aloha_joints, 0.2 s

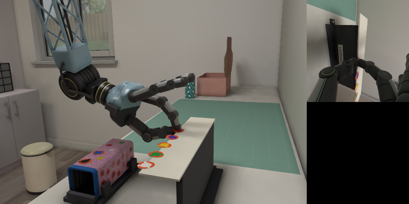R joints 28 59 1 104 94 -69 -18, 515 -517 149, -38 -84 -38, -16 -35 92, 0, tips 0 -11 175, 30 120 161, 0 7 177, -30 120 161. Torso joints 572. Camera -75 -464 341, 98 -2 -22, -3 -100 -4
[0.484, 1.023, 0.020, 1.817, 1.636, -1.198, -0.323, 0.00, 0.000, -0.011, 0.175, 0.030, 0.120, 0.161, 0.000, 0.007, 0.177, -0.030, 0.120, 0.161, 0.572]

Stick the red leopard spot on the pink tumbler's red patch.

[0.483, 1.019, 0.017, 1.827, 1.623, -1.190, -0.284, 0.00, 0.000, 0.008, 0.166, 0.030, 0.112, 0.167, 0.000, -0.020, 0.161, -0.030, 0.112, 0.167, 0.572]
